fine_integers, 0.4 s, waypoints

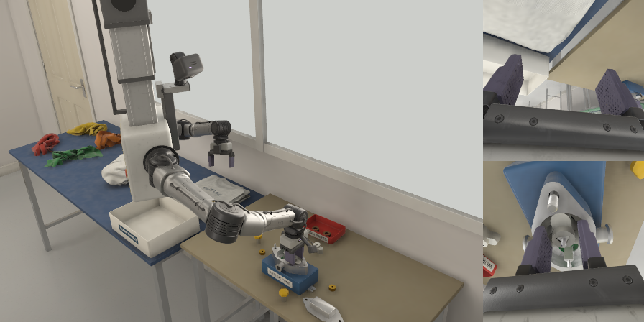R 452 -439 108, 0 0 -100, -87 -49 0, 36. L 326 221 190, -13 -32 -94, 79 -61 9, 94. Base. Camera -3 -1705 1173, 19 87 -45, 97 -25 -6
45165,-43944,10782,-27090,15842,17,3558,32625,22061,19006,25966,12575,-3862,9400,0,0,0

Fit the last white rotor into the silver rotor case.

46037,-43103,14216,-27095,15853,16,3558,32602,22036,19030,25966,12575,-3863,9400,-4,1,-1
